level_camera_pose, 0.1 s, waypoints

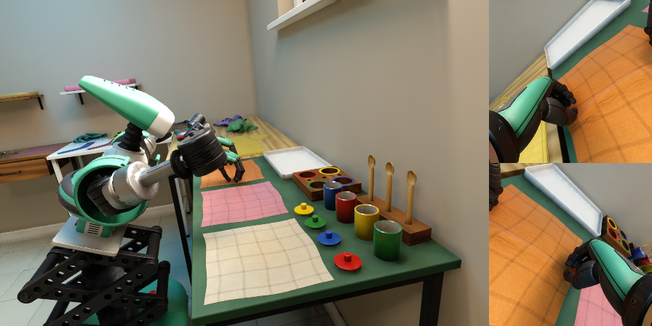R -94 395 1023, 0 100 0, 99 0 16, 11, tips 15 37 123, 21 61 125, 4 64 125, -12 61 122, -28 63 109. L -119 395 1223, 2 100 0, -99 2 -16, 9, tips 15 -36 123, 21 -59 125, 4 -60 125, -12 -62 122, -28 -64 109. Base. Camera 1189, -4 31 95, 99 11 0
R477599506500600500599500516011t500500500i500500500m500500500r500500500l500500500 L470599556502600500401502484009t500500500i500500500m500500500r500500500l500500500 B500500500

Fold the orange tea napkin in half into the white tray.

R476600506500600500599500516000t503528487i500484494m501492497r500499500l500499500 L470600556501600500401501484015t500503501i500499500m500500501r500504500l500505500
